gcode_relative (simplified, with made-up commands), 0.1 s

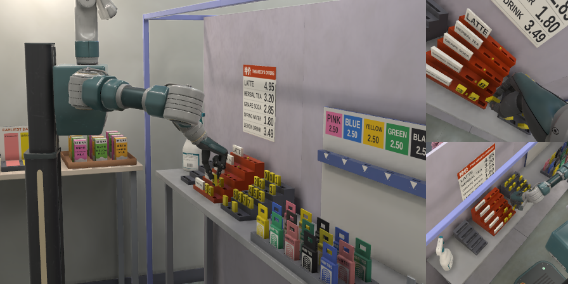R 458 -26 92, 1 -1 -100, 98 21 1, 0, tips 17 36 124, 17 56 126, 7 45 63, -10 43 56, -22 42 51. Base. Camera 218 -1996 519, 12 98 -16, 99 -12 0

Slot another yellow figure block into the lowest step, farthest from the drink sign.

G91 G1 X-0.3 Y1.2 Z-8.0 A0.0 B0.0 C0.0 S0.1
